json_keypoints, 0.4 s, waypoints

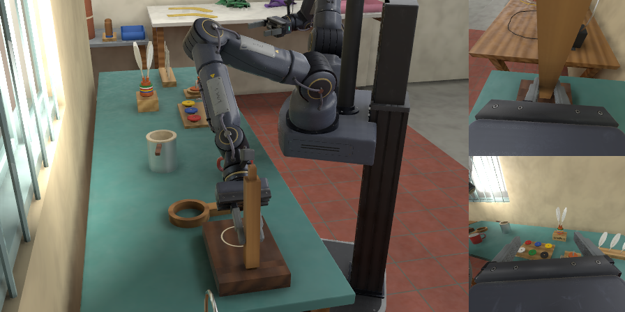R 344 -391 278, 72 69 -7, 69 -72 6, 110. L 113 764 106, -36 74 -57, 90 44 0, 28. Base. Camera -75 1636 714, 22 -87 -43, -97 -25 0
{"right": {"points": [256.9, -473.7, 286.4, 298.9, -344.4, 274.0, 388.6, -438.2, 281.8]}, "left": {"points": [156.6, 675.5, 174.6, 134.1, 774.4, 106.1, 91.4, 753.3, 106.1]}, "base": [0.0, 0.0, 0.000]}

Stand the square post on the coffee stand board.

{"right": {"points": [256.9, -473.8, 286.3, 298.9, -344.5, 274.0, 388.6, -438.3, 281.9]}, "left": {"points": [156.4, 675.1, 166.2, 121.5, 767.5, 97.3, 102.7, 758.1, 97.4]}, "base": [-0.1, 0.0, 0.000]}
